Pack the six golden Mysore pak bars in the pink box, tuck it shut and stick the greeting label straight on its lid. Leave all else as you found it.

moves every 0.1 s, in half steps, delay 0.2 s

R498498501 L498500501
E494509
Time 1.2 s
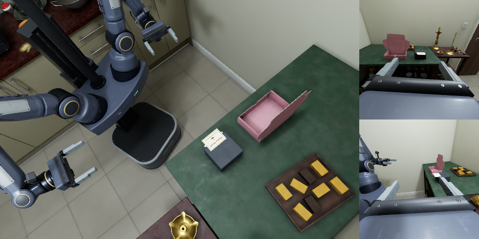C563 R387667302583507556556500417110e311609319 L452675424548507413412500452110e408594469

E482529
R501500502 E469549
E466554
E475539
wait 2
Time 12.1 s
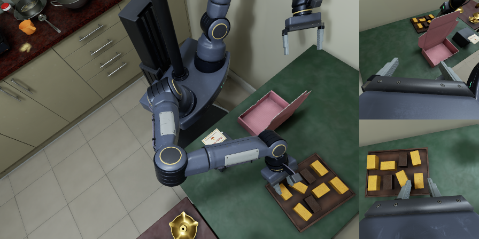C563 R557714275528584453415500448043e466646285 L589679397504564423400500495110e529597472

R504536490
R502532496
R500526497
R499524499
R497522500
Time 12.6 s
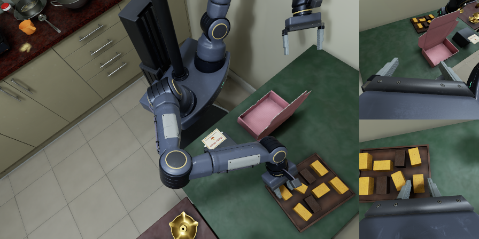C563 R558722272528584453415500448043e468651284 L589679397504564423400500495110e529597472

R499512501
hold
hold
R499498501500500500497
hold
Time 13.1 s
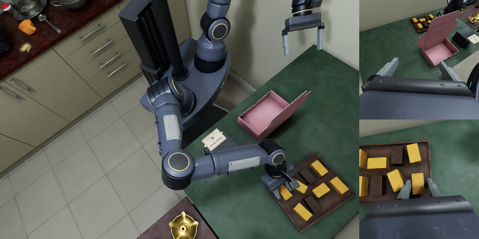C563 R558727272528584453415500448043e469653283 L589679397504564423400500495110e528597472

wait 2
R499498501500500500497
hold
R499498501500500500497
hold
R497500500500500500497
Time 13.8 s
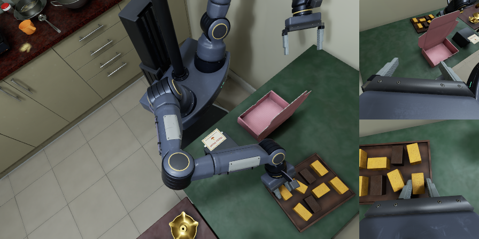C563 R558727272528584453415499448037e469653283 L589679397504564423400500495110e529597472

hold
R499500501500500500497
hold
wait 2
R499478501
R497454500e489482503
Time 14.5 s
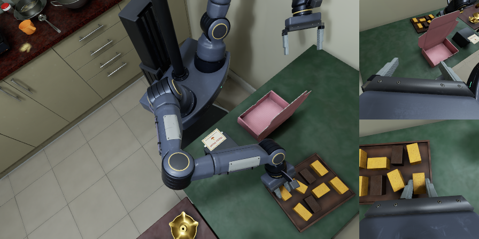C563 R558727272528584453415499448031e469653283 L589679397504564423400500495110e529597472

R493430501
R480424502500498500500
R455422507499494499500
R426430515500492500500
R407442536e409442521
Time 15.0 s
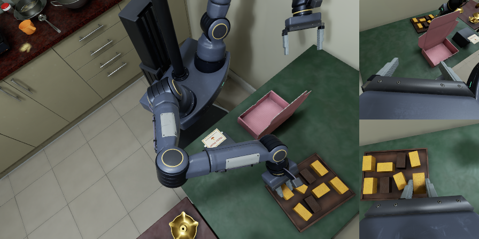C563 R557715272528584454415500447031e465647285 L589679397504564423400500495110e529597472

R403460557500500500500e416444528
R408478577500506500500e436446534 L499500501
R412488590500510500500e454448539
R419496594501514501500e471454536
R423500599501514501500e485456534
